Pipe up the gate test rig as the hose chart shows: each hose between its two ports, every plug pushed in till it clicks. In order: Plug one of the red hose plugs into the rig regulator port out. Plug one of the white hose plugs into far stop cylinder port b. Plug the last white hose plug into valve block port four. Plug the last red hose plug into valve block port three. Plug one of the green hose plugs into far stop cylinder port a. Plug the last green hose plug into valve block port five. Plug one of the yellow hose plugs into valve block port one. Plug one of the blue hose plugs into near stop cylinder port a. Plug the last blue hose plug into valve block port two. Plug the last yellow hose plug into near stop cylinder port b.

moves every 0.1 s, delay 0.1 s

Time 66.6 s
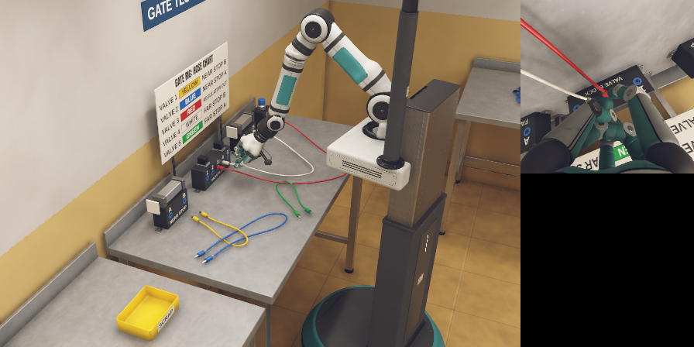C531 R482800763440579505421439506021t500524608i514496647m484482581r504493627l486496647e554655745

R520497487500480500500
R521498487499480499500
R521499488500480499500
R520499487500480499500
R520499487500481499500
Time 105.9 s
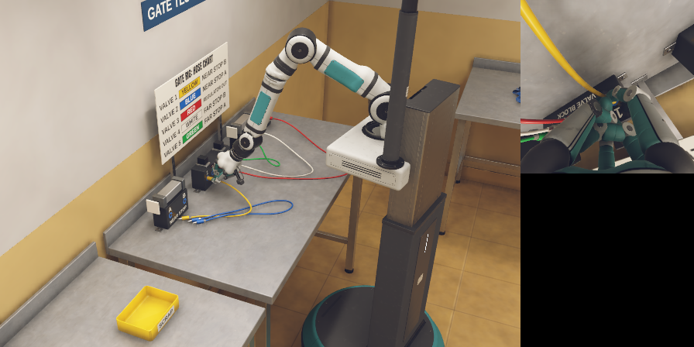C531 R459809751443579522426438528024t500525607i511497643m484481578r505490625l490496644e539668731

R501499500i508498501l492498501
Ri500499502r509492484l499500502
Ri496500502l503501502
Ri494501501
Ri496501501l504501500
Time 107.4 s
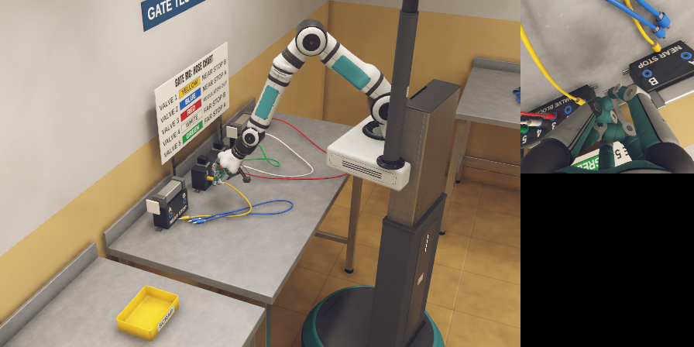C531 R461799727442581508420441510024t500525607i514496647m484481578r505490625l487496646e546658722

R493498451499482498500
R493499453500483498500
R493501458500485498500
R495503465500488498500
R497507476500491499500
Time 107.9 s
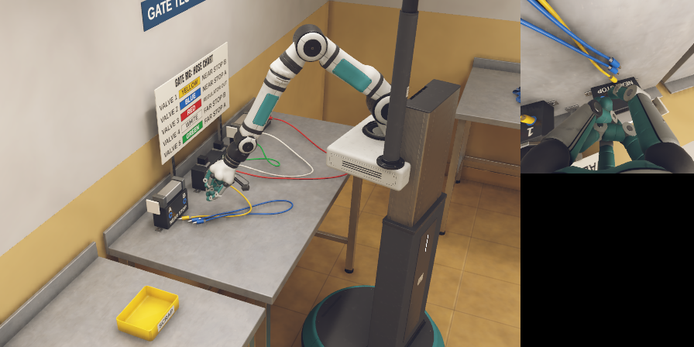C531 R456800701446584490418446484024t500525607i514496647m484481578r505490625l487496646e544661713

R499510485499495500500
R501507493499498500500
hold
hold
hold
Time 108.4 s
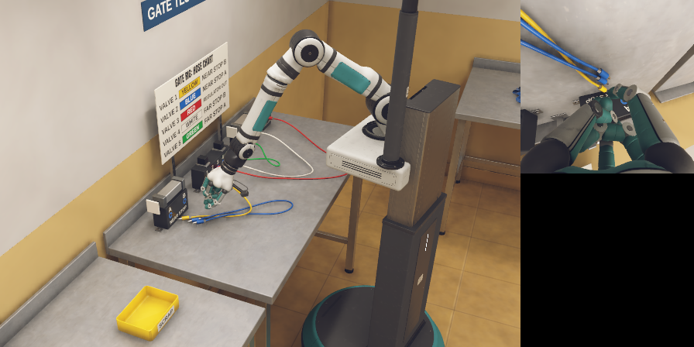C531 R455803697447584487418446480024t500525606i514496647m484481578r505490625l487496646e542663712

hold
R501514499500497501500
R502528497499494502500
R502532498499495502500
R502526499
R502520500
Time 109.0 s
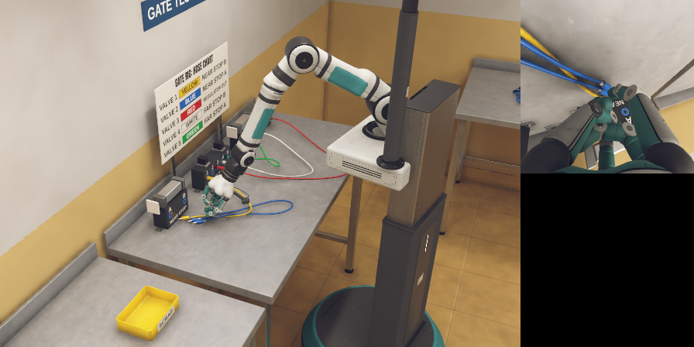C531 R455812696447583484421444476024t500525606i514496647m484481578r504491625l487496646e537670712

R501514500
R500507501
R500503502
R498501503
R497500503
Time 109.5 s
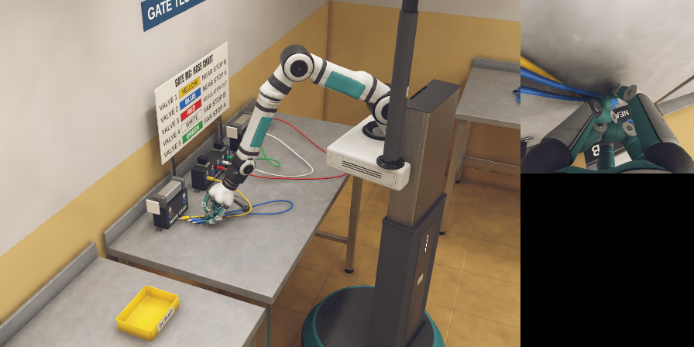C531 R455819696446583484421444476024t500525607i514496647m484481578r505490625l487496646e534676712

R497499501
R498500498
R499501498
R499501499
Ri500499501
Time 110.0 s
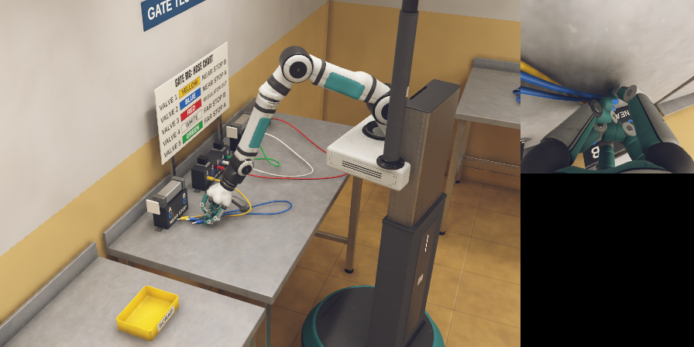C531 R453820696446583484421444476024t500525607i513497646m484481578r505490625l488496646e533677712

Ri501498501
Ri501496501
Ri502495502
Ri503494502
Ri504494502
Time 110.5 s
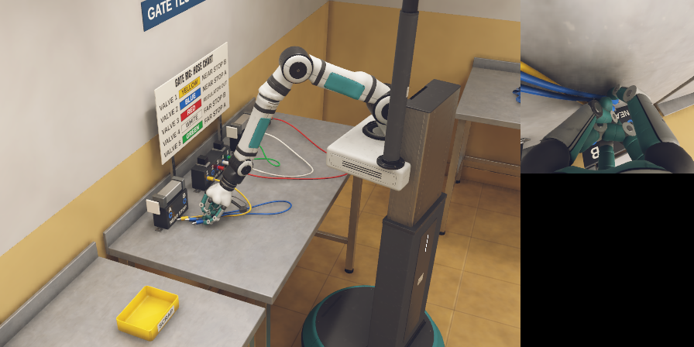C531 R453820696446583484421444476024t500525606i513496646m484481578r504490625l488496646e533678712

Ri505494502
Ri504495502l506502500
Ri495501500l518506488
Ri482506488
Rl518505487
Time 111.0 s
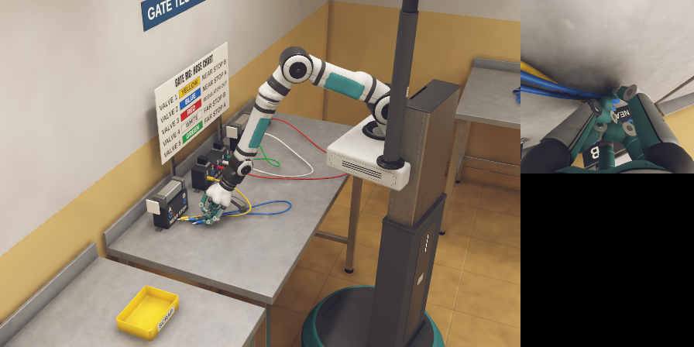C531 R453820696446583484421444476024t500525606i513497647m484481578r505490625l495500642e533678712

Rl518502486
Ri484502489l519500486
Ri484501490
Rl518500486
Ri484501490
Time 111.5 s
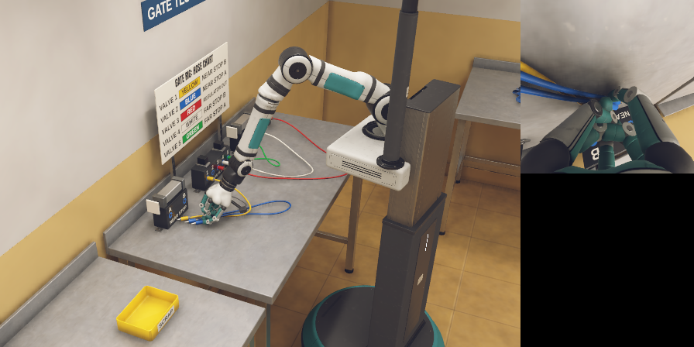C531 R453820696446583484421444476024t500525607i511499645m484481578r505490625l495502642e533678712

hold
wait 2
R501487499500501500500
R500476499500503500500
R500478498500507500500
R500487498500510500500
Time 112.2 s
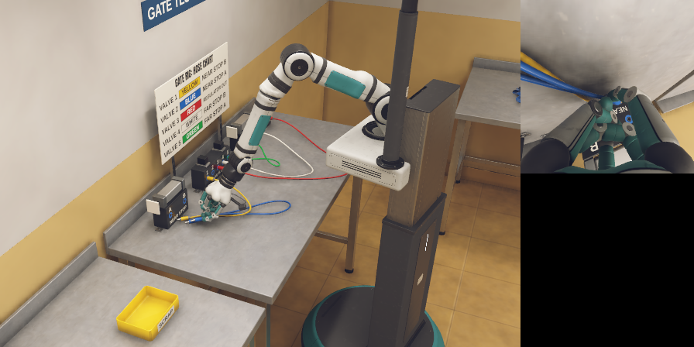C531 R452815696446583485420444477024t500525607i511499645m484481578r505490625l495502642e535674711

R500492498500511500500
R499494498500510500500
R499495497500510500500
R499495497500510500500
R499495497500510500500
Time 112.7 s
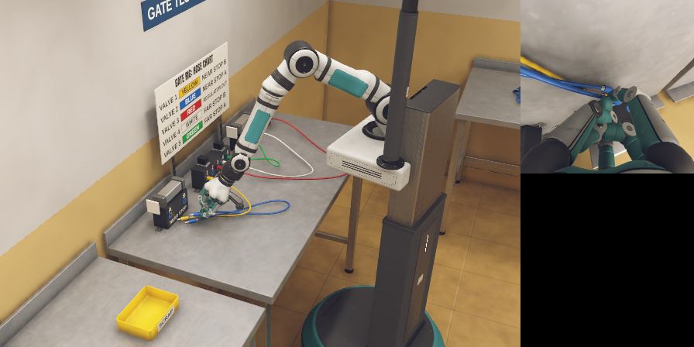C531 R451811694444583496417444494024t500525606i511499645m484481578r505490625l495502642e538671706

R499496497500511500500
R499496497500511500500
R498497496501512500500
R497497495500514500500
R497498494500515500500
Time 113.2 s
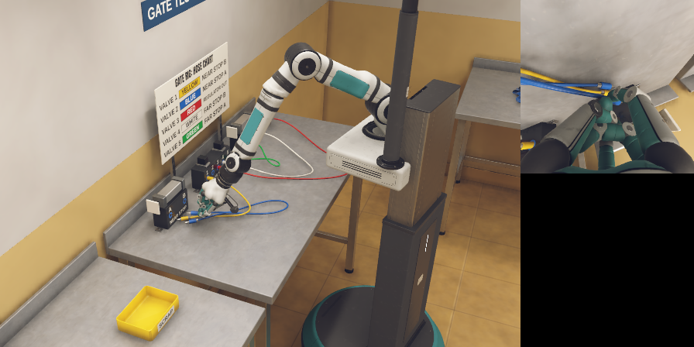C531 R450809693444583506418444509024t500525606i511499645m484481578r505490625l495502642e538671702

R496498493500517500500
R493499490500517500500
R485502483500513499500
R478504479499508499500
R478503486
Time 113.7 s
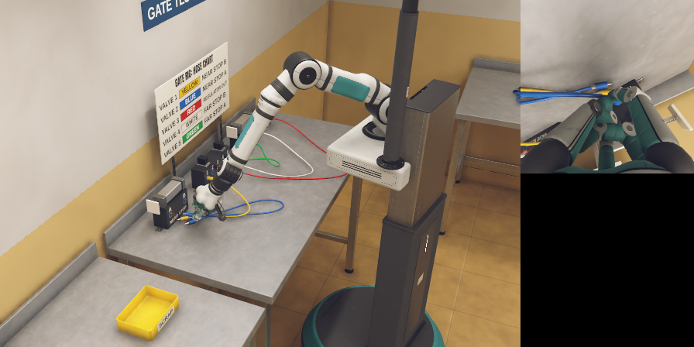C531 R443810686450584522423445532024t500525607i511499645m484481578r505490625l495502642e536680694

R483500495
R492499500
hold
hold
R500497501500502500500
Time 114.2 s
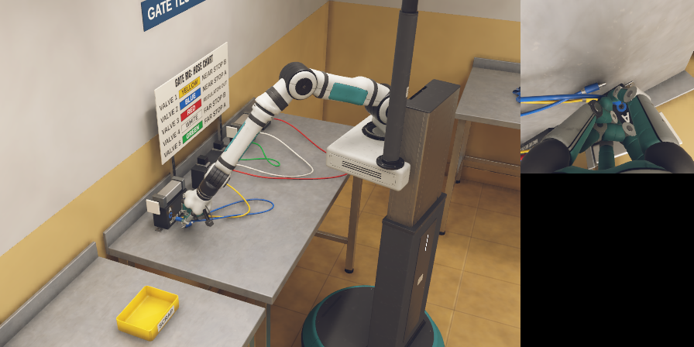C531 R437811684450584522423445534024t500525606i511499645m484481578r505490625l495502642e535684693

R499496501500505499500
R499496501499506499500
R500496502499506499500
R498497503500504499500
R497498503
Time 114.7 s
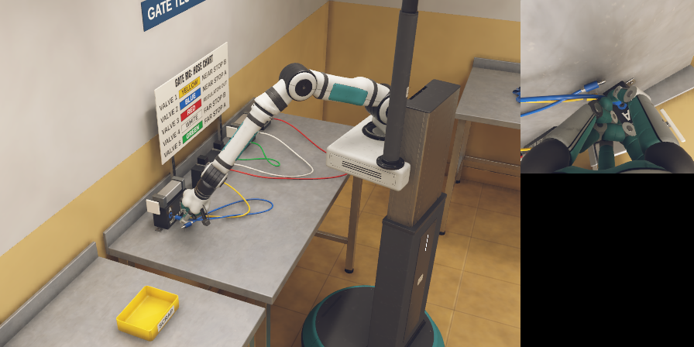C531 R436810684453585525426447541024t500525606i511499645m484481578r505490625l495502642e534685693

R497499502
R497498502
R496498503
R494498503
R493497503500500501500
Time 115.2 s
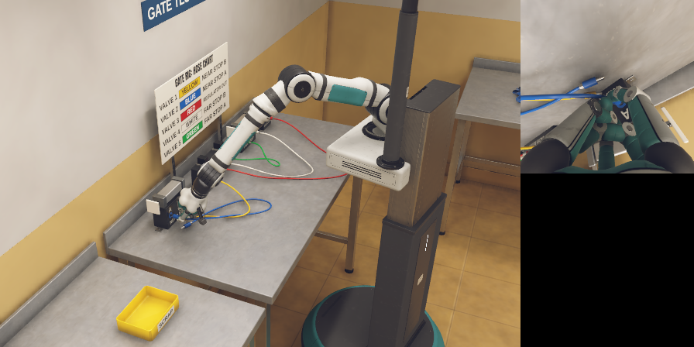C531 R434810686454585526426447541024t500525607i511498645m484481578r505490625l495501642e534686694

R494497503500500502500
R495497503501500504500
R494497503502500505500
R494497502502500505500
R495497502i484507489l518506485
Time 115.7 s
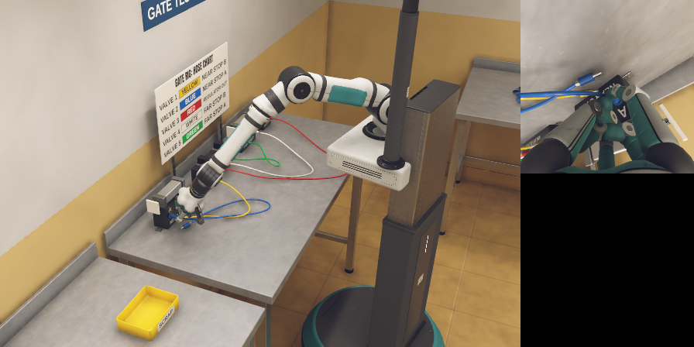C531 R431809687450582528428443540024t500525607i511493645m484481578r505490625l495496643e533688693

R498498501499500499500r508492484l518508485
R501499500498500496500
R501499500498500496500
Ri484505490l518504485
hold
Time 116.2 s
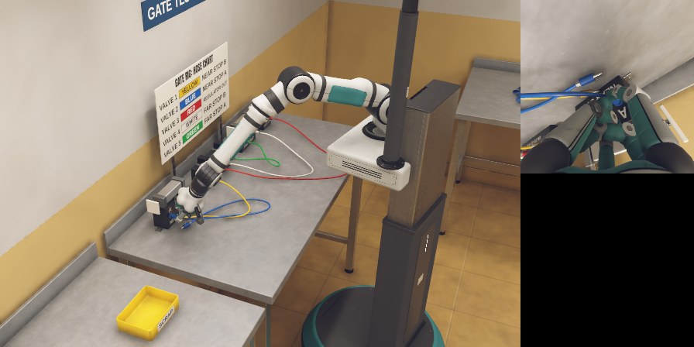C531 R432809687454585527426447541024t500525606i511496645m484481578r504490625l495499642e533688694

hold
Ri507498499l490497502
Ri509497500l491497501
Rl491497501
Ri504499501l491497503
Ri497501501l497499503
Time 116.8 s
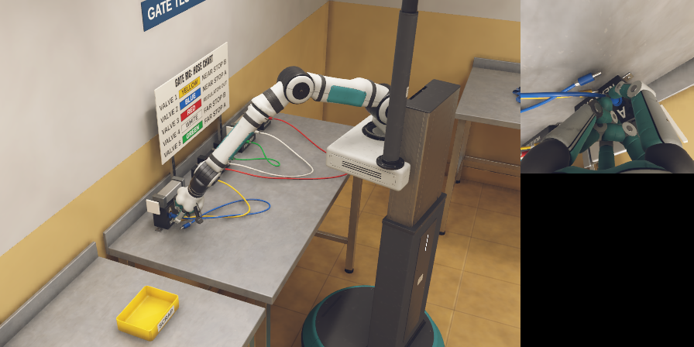C531 R431809687454585526426447541024t500525606i519494645m484481578r504490625l487496643e533688694

Ri495502501l501500503
R502499500i495501501
Ri497501501
hold
hold
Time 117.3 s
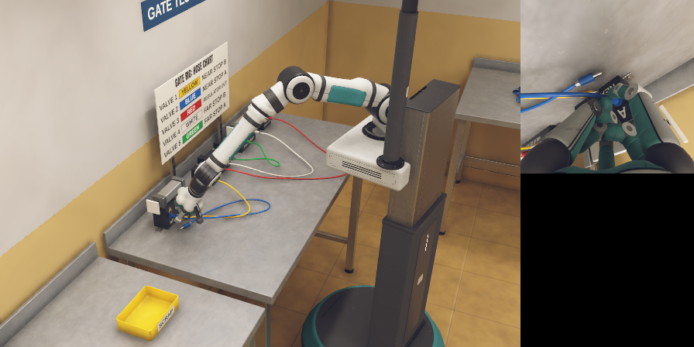C531 R431809687454585526426447541024t500525607i514495646m484481578r505490624l486495646e533688694

R503500500502495505500
R505502498504491509500
R506502497503492508500
R503501498
hold
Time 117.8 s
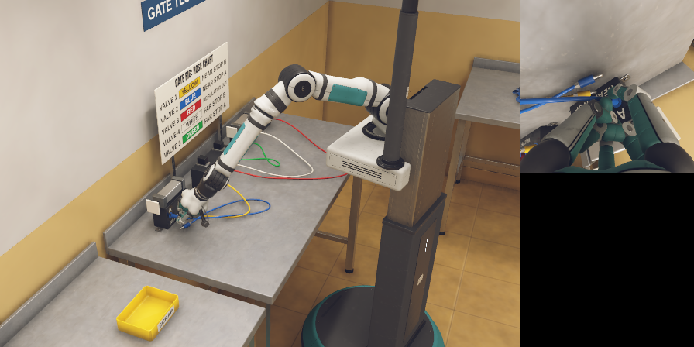C531 R432810686443579525428438532024t500525606i514496647m484481578r505490624l486495646e534686693

hold
hold
Ri498501500l502501500
Ri482506488l518506489
Ri482506488
Ri482505487l518506487
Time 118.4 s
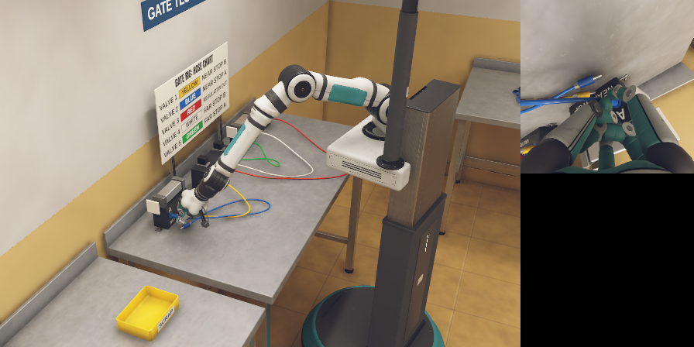C531 R432810686443579525428438532024t500525606i510497645m484481578r504490625l489497645e534686693

Ri482503487l518504487
hold
hold
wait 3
R498497502
R495497503
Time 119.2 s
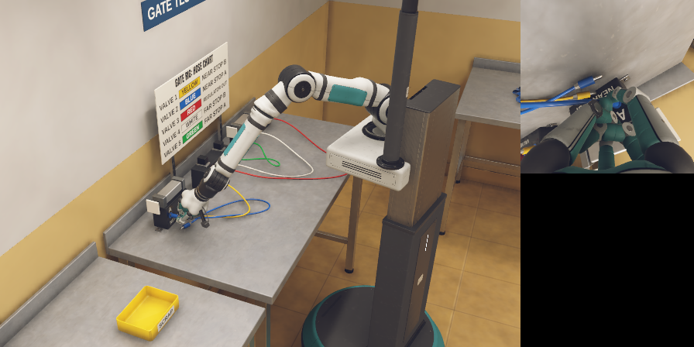C531 R432811686444579525428438532024t500525606i510499644m484481578r505490624l490498644e534686693

R493496504
R492496505
R491496505
R490496506
R488496507
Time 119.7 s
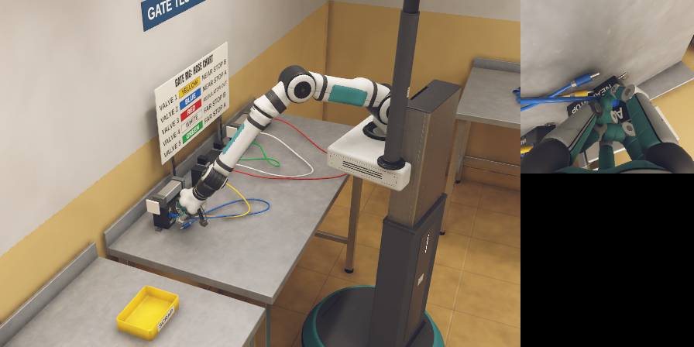C531 R430810686444579524428439532024t500525606i509493644m484481578r504490625l490492644e533687694

R487495508
R486495508
R486495508
R486494508
R484494508
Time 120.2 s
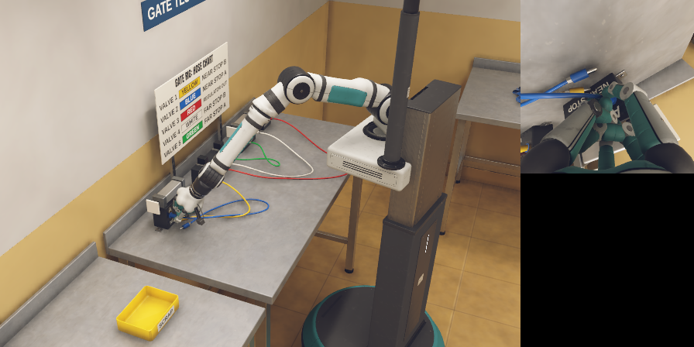C531 R428809687444579524427439532025t500525606i509488644m484481578r505490624l490488644e533688695

hold
R487496507
hold
R488496507
R489496507
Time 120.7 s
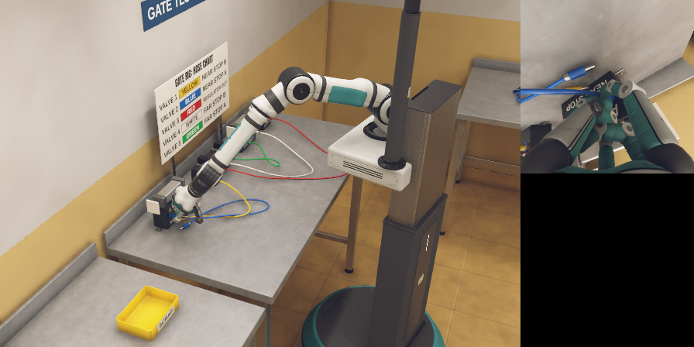C531 R427808688445580524427440532025t500525607i509484644m484481578r505490624l490483644e532689695

R495499504
R502501501
R508503498
R510503497l518513487
R508501499i482506488l518507487
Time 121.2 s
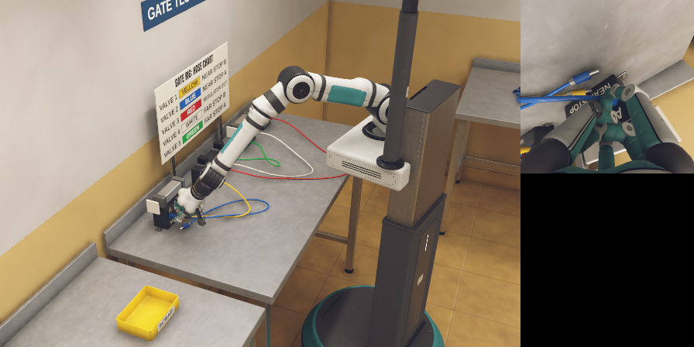C531 R430810687444579524428439532025t500525606i509497644m484481578r504490624l490496644e533687694

Ri482502488l518502488
R504498500
hold
Ri499500497l501500497
Ri509497500l491497500
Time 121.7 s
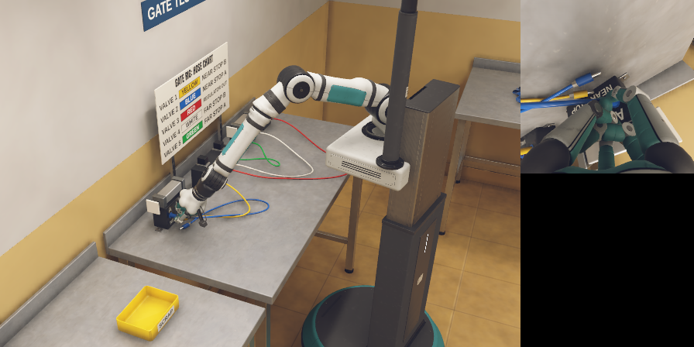C531 R430810687443579525428438532024t500525605i510498644m484481578r504490624l490497644e533687694

hold
Ri509497499l491496499
Ri502499502l498499502
Ri496501502l504501502
Ri493502500l507503500
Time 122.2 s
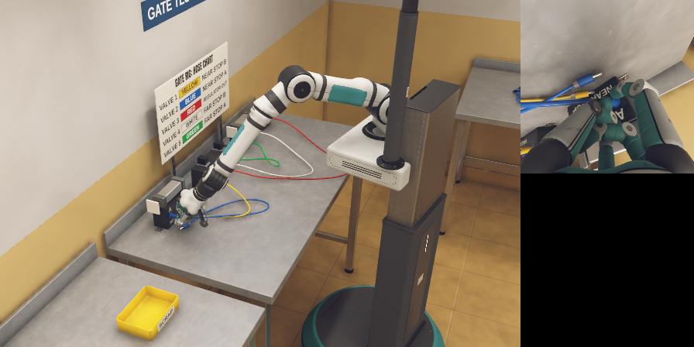C531 R431810686443579525428438532025t500525606i518495644m484481578r505490624l482494645e533687694

Ri496501501l504502501
Ri499500502l502501502
hold
hold
hold
R506490499501498501500i499500500
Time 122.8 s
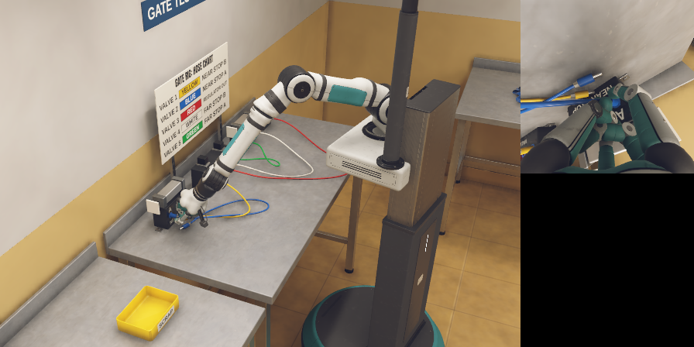C531 R431810686443579525428438532025t500525606i514496646m484481578r504490624l486496647e533687694

R509482498501496502500
R508483498501492504500
R506491500502487505500
R505496502502485505500
R504495502501486505500
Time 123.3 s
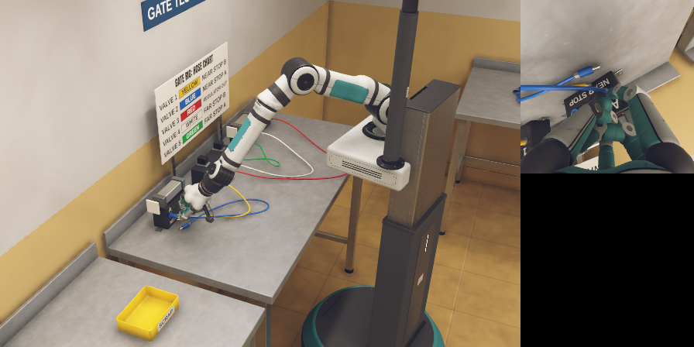C531 R434805685437575519428434522024t500525605i513496646m484481578r504490624l487496647e536680695

R504495502501486505500
R504495501501486504500
R504496501500486504500
R504496502500486503500
R505495503500485502500
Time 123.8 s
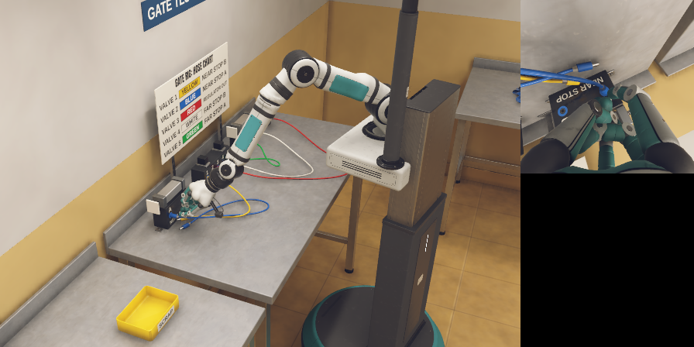C531 R435803686428570503430428502025t500525606i513496646m484481578r505490624l487496647e537676700

R504495503500484501500
R504496503499484501500
R504497503500485500500
R505497504500485498500
R504497504501486497500
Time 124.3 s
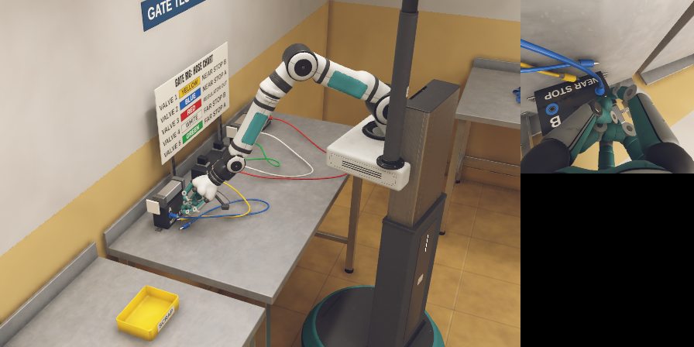C531 R436802687429568483434427483025t500525606i513496646m484481578r505490624l487496647e536673707

R503497504501486497500
R503498503501487497500
R504498504502487496500
R504498503503487496500
R503499504503488495500
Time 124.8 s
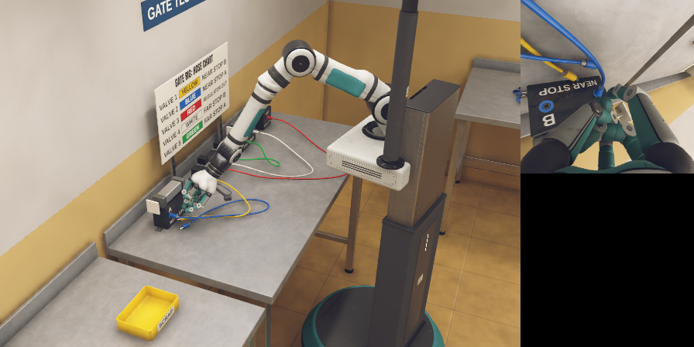C531 R438801688440573468436432466025t500525606i513496646m484481578r504490624l487496647e536673714

R503500503503487495500
R503500504504487495500
R503500504505487494500
R503500505505486494500
R505501508504489496500
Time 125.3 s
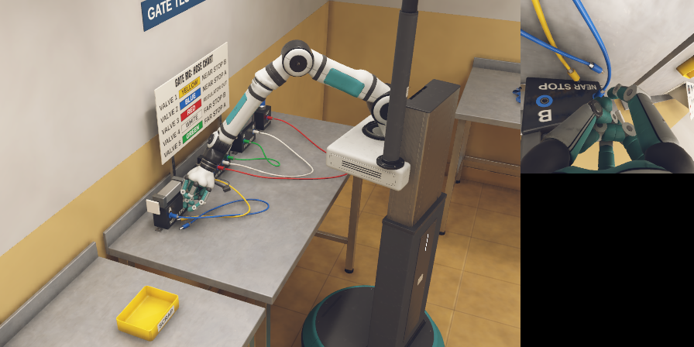C531 R439801690455581461440441447025t500525605i513496646m484481578r504490624l487496647e535674717

R506502510503494498500
R505501507
hold
hold
hold
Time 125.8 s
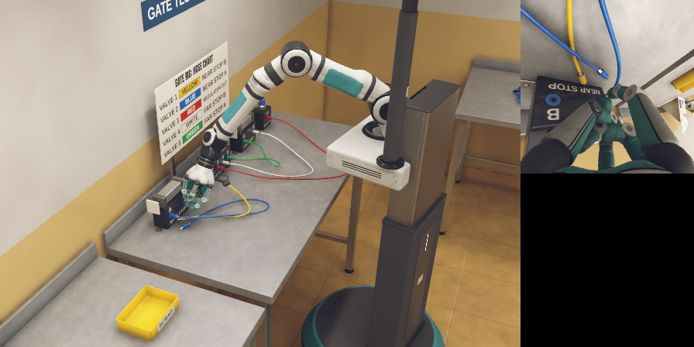C531 R441803693463584460444446438025t500525606i513496646m484481578r505490624l487496647e534675719

R502513498500502500500
R502527497499503499500
R502533497
R500529498500501501500
R500521498500501501500
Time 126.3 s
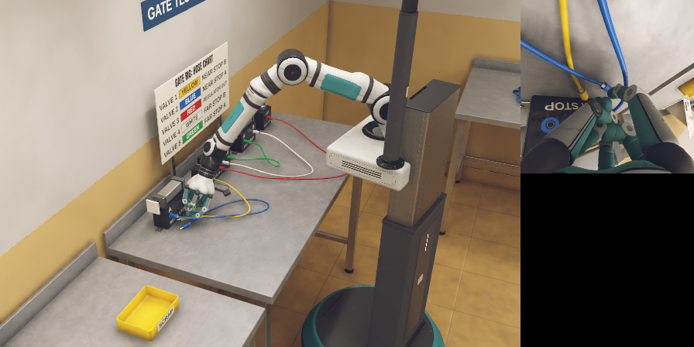C531 R441814692463584460441446440025t500525606i513496646m484481578r504490624l487496647e531682719

R500513498
R499507498
R499505497
Rl499499500
R500500500l497497501
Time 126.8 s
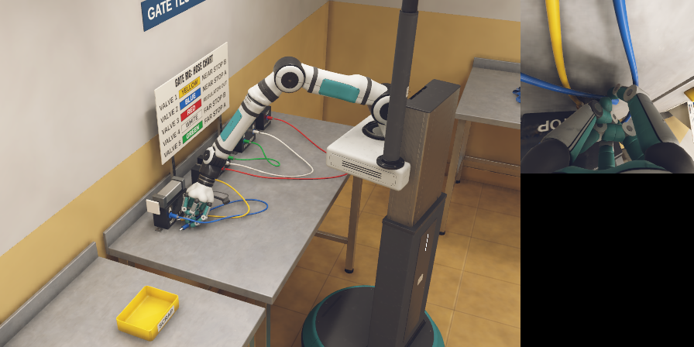C531 R439820691462584461441446440025t500525606i513496646m484481578r504490624l488497646e528689718

Ri501499501l496496501
Ri502499501l494495502
Ri502498502l493494504
R501501502i503498502l492494504
R501502503l491495505
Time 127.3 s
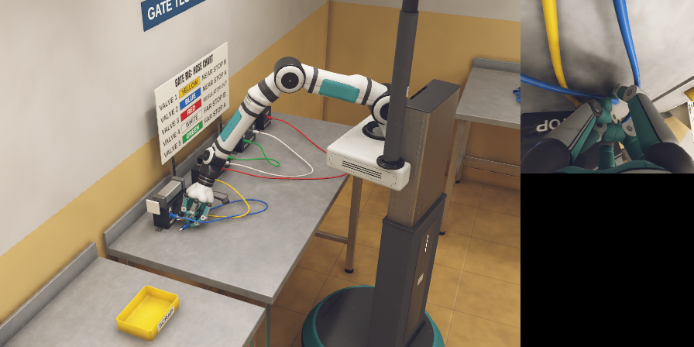C531 R439820691462584461441446440025t500525606i513496647m484481578r504490624l487495646e528689718

R501502503
Rl492496505
hold
Ri499497500l491496504
Ri498496499
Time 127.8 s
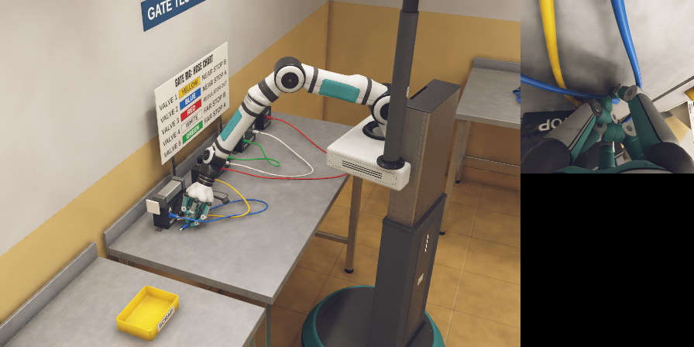C531 R439820691462584461441445440025t500525606i515496647m484481578r505490624l487496647e528689718

Ri489500496l505501498
Ri481504488l518505488
Ri482506487
Ri483506487
Ri482505486l515502490
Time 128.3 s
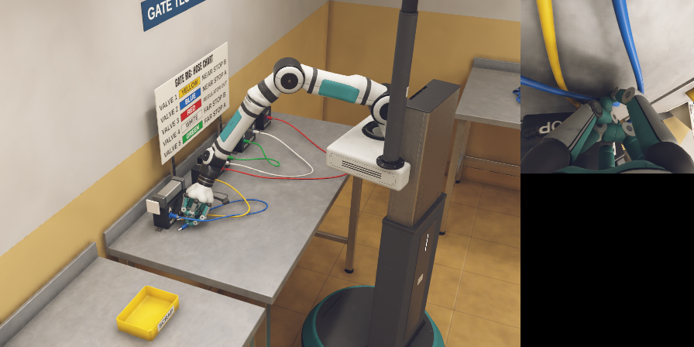C531 R439821691462584461441446440025t500525606i508499644m484481578r504490624l490500644e528689718

Ri482503487l515502490
Rl516502490
hold
Rl516502489
hold
hold
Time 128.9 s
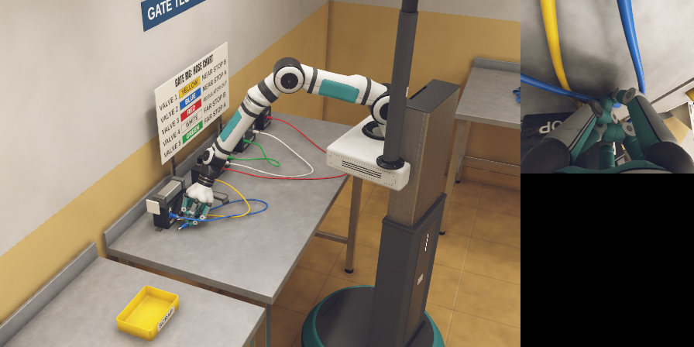C531 R439820691462584461441446440025t500525605i508500643m484481578r504490624l490502644e528689718

R506492503
R511485507500501500500
R516484513500503500500
R520488515500504500500
R518493514500504500500
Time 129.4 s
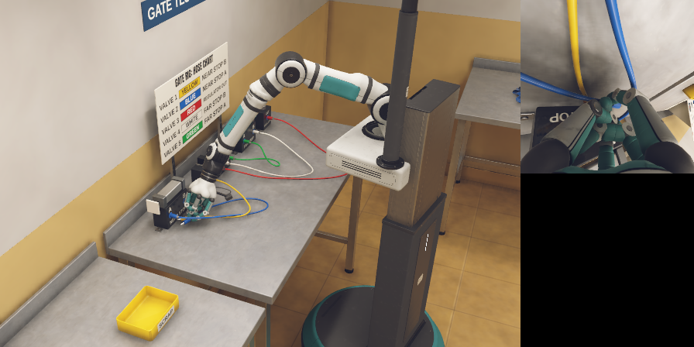C531 R444816695461584462440446442025t500525606i508501643m484481578r504490624l490502644e531681720

R514496511500503500500
R512495510500505500500
R513491511500509500500
R516486515500512500500
R519483518500515500500
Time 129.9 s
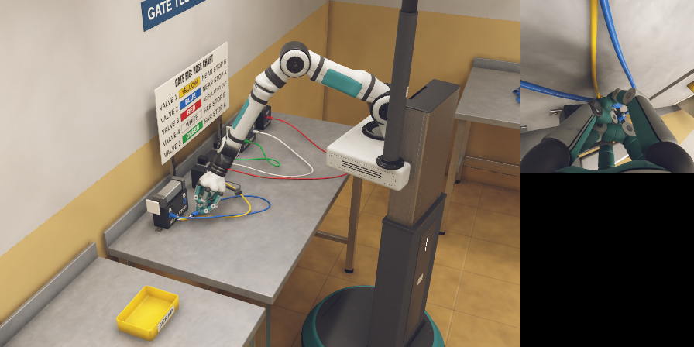C531 R451812702457584467433445450025t500525606i508501643m484481578r505490624l490502644e535673722

R520482520501516500500
R520483520501516500500
R519483519500516500500
R519483519500516500500
R518483518500516500500
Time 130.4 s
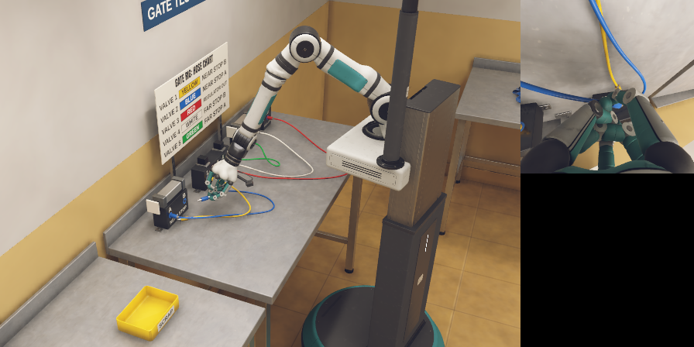C531 R460803713449584481421445471025t500525606i508501643m484481578r504490624l490502644e544661723

R516485516500514500500
R513488513500511499500
R510492511500509499500
R510496515500509500500
R513499523500510500500
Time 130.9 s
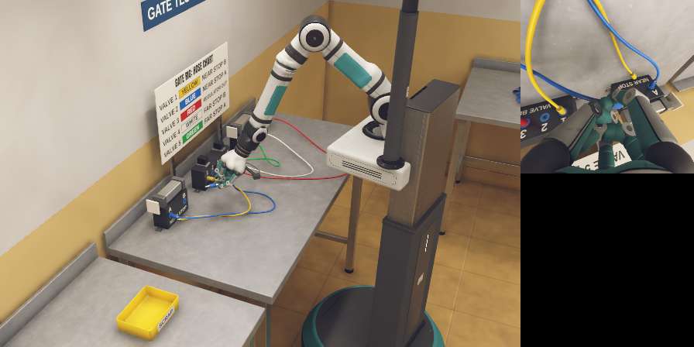C531 R467797720447584492417446488025t500525605i508501643m484481578r504490624l490502644e549655723

R516500533500512500500
R519501540501515500500
R519503543501517500500
R518505543500517500500
R514510542500517500500
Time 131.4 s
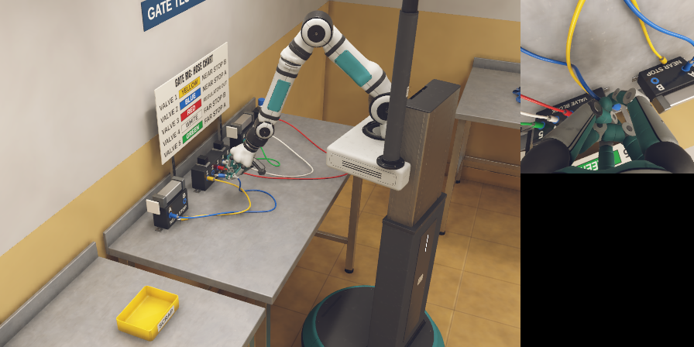C531 R475798738446584505416446508025t500525606i508501643m484481578r505490624l490503644e551653729

R507515540501516500500
R495522529501515500500
R484525517500514500500i482502487l516502489
R481519510500509500500
R484509507i482503487l516503489
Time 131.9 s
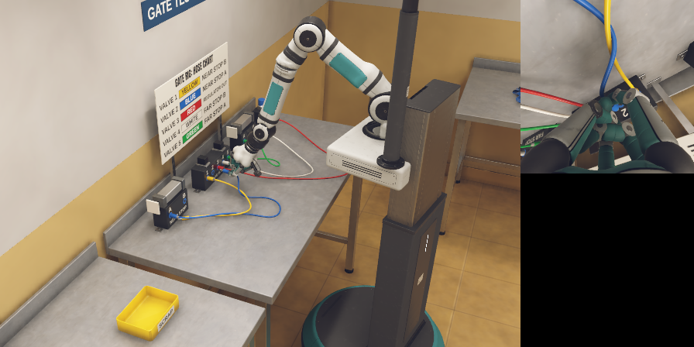C531 R475808756450584520422446532025t500525606i508502643m484481578r504490624l490503644e545661735

R492501504
hold
hold
R501499500
hold
